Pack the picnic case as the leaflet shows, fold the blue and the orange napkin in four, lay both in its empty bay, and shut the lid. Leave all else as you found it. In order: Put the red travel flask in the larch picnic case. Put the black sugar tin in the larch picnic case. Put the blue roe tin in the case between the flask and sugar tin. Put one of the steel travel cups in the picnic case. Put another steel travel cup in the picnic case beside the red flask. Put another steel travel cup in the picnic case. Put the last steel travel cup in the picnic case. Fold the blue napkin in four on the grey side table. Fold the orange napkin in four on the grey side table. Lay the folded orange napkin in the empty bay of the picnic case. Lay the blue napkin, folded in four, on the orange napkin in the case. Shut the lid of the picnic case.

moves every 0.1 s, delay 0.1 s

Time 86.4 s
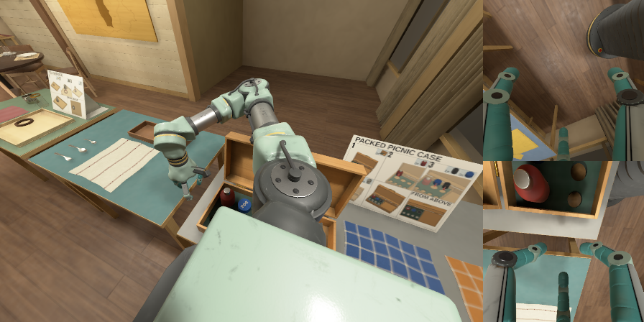C546 R452629338500600500427500432060t500462647i532519647m467519647e512557372 L418572102500600500540500592142t500582647i571459647m429459647e389525163 E433546

hold
hold
hold
hold
hold
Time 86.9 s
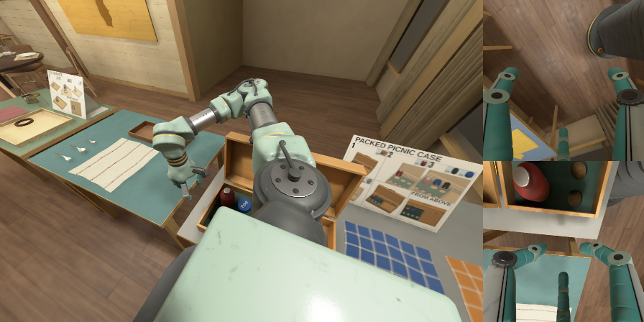C546 R451629338500600500427500432060t500462647i532519647m467519647e512557371 L418573102500600500540500592142t500582647i571459647m429459647e390526163 E433546

hold
hold
hold
hold
Re497496500
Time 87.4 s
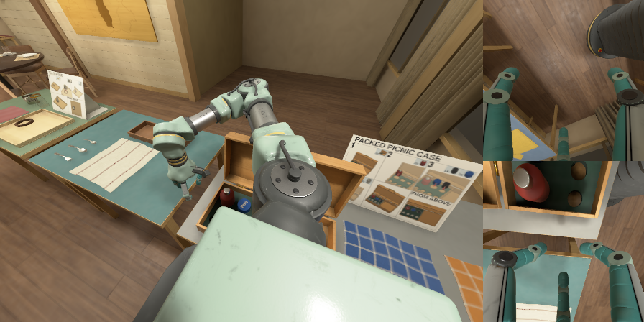C546 R451629338500600500427500432060t500462647i532519647m467519647e512557372 L418573102500600500540500592142t500582647i571459647m429459647e389526164 E433546

Re496489500 Le499501503
Re494483500 Le499501503
Re493480499
Re493478499
Re491476498
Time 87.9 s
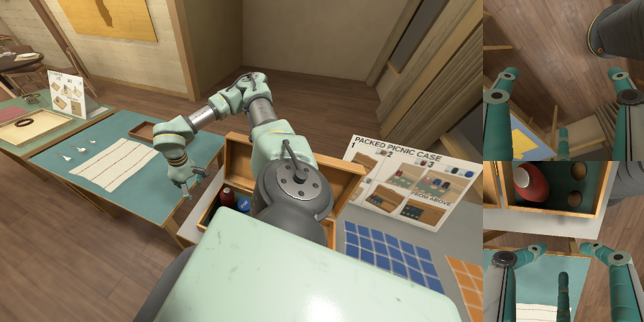C546 R451629338500600500427500432060t500462647i532519647m467519647e510551372 L418572102500600500540500592142t500582647i571459647m429459647e389526164 E433546

Re490475497
Re488475496
Re489476496
hold
hold
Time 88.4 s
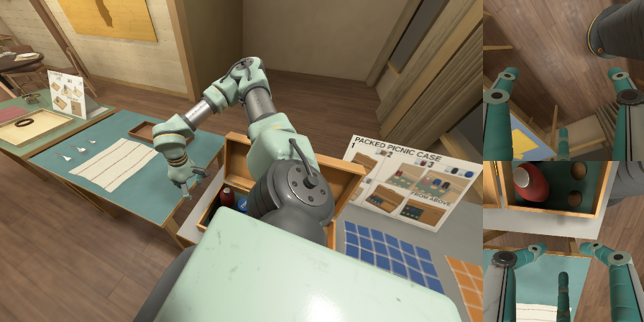C546 R451629338500600500427500432060t500462647i532519647m467519647e507542370 L418573102500600500540500592142t500582647i571459647m429459647e390526164 E433546

hold
hold
hold
R501501514
R501502529e518514504
R501505549e526523505
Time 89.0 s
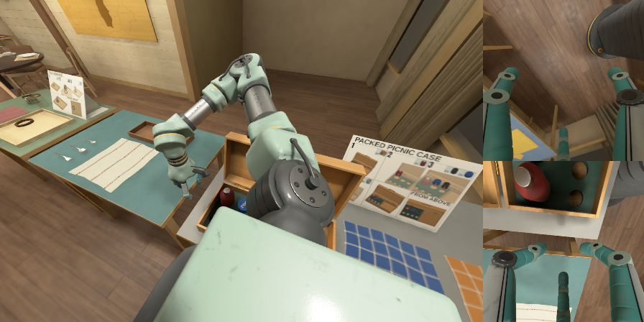C546 R451630341500600500427500432060t500462647i532519647m467519647e509542371 L418573102500600500540500592142t500582647i571459647m429459647e390526164 E433546

R502507563e529525505
R503508572e523518503
R504509575e515510501
R505509575
R507510574
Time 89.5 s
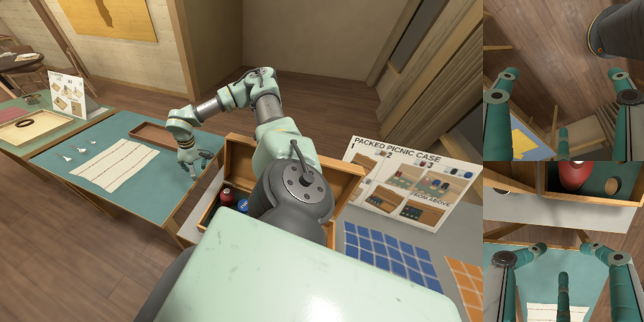C546 R452634368500600499427500432060t500462647i532519647m467519647e517549372 L418573102500600500540500592142t500582647i571459647m429459647e389526163 E433546

R511509573
R517510572
R525511569
R533511566
R542511560501499500500
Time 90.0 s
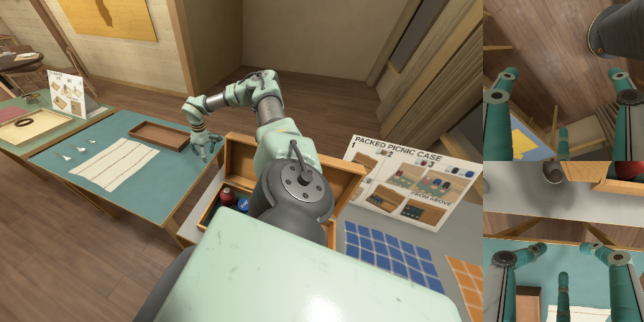C546 R459638396500600499427500432060t500462647i532519647m467519647e520552372 L418572102500600500540500592142t500582647i571459647m429459647e390525163 E433546

R550510555
R556508549
R561506545
R563504542
R563503540
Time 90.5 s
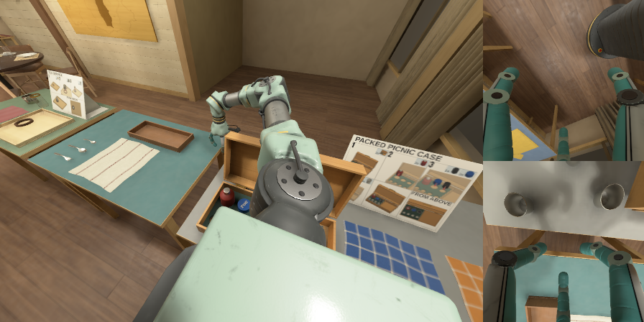C546 R480642417500600500427500431060t500462647i532519647m467519647e527556371 L418572102500600500540500592142t500582647i571459647m429459647e389525163 E433546

R559505537
R553508532
R540514524
R527517515
R513514508
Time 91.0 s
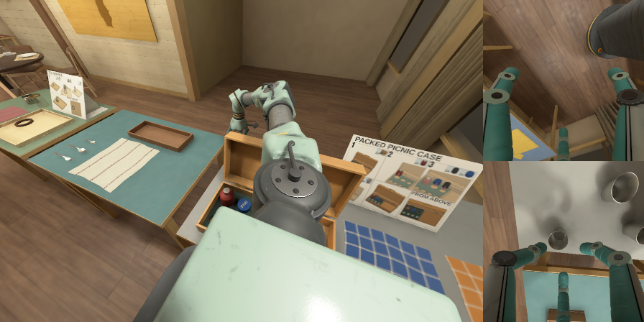C546 R500646429500600500427500432060t500462647i532519647m467519647e528560371 L417572102500600500540500592142t500582647i571459647m429459647e389525163 E433546

hold
hold
hold
R501498498
hold
R501505498
